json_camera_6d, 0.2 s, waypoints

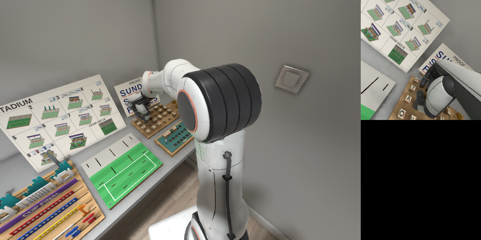R -208 -9 834, 2 72 69, -71 -47 52, 4, tips 24 48 155, 25 86 157, 9 61 105, -14 57 94, -31 55 85. Camera 636, 0 -72 -70
{"arm": {"position": [-0.208, -0.009, 0.834], "rotation": [-0.700, 0.501, -0.509, -0.714, -0.474, 0.515], "gripper": 0.004, "thumb": [0.024, 0.048, 0.155], "index": [0.025, 0.086, 0.157], "middle": [0.009, 0.061, 0.105], "ring": [-0.014, 0.057, 0.094], "little": [-0.031, 0.055, 0.085]}}

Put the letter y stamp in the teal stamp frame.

{"arm": {"position": [-0.220, -0.004, 0.843], "rotation": [-0.694, 0.500, -0.518, -0.720, -0.483, 0.498], "gripper": 0.005, "thumb": [0.024, 0.048, 0.155], "index": [0.026, 0.085, 0.157], "middle": [0.009, 0.062, 0.105], "ring": [-0.014, 0.057, 0.094], "little": [-0.030, 0.055, 0.085]}}
